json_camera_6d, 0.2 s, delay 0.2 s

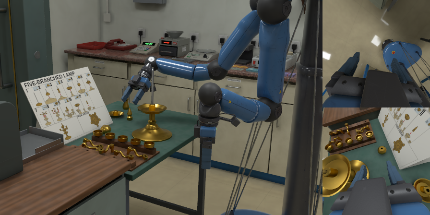R -147 -35 2001, -46 80 -38, -80 -19 58, 59. L 152 171 1429, -2 96 28, 14 -28 95, 94. Base. Camera 673, 2 -96 -28
{"right": {"position": [-0.147, -0.035, 2.001], "rotation": [-0.390, -0.568, -0.724, -0.796, -0.187, 0.576], "gripper": 0.059}, "left": {"position": [0.152, 0.171, 1.429], "rotation": [-0.990, -0.057, 0.128, 0.139, -0.278, 0.950], "gripper": 0.094}, "base": [0.000, 0.000, 0.000]}

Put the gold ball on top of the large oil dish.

{"right": {"position": [-0.147, -0.035, 2.001], "rotation": [-0.391, -0.568, -0.724, -0.796, -0.186, 0.576], "gripper": 0.059}, "left": {"position": [0.152, 0.171, 1.429], "rotation": [-0.990, -0.057, 0.129, 0.139, -0.279, 0.950], "gripper": 0.094}, "base": [0.054, 0.091, -0.085]}
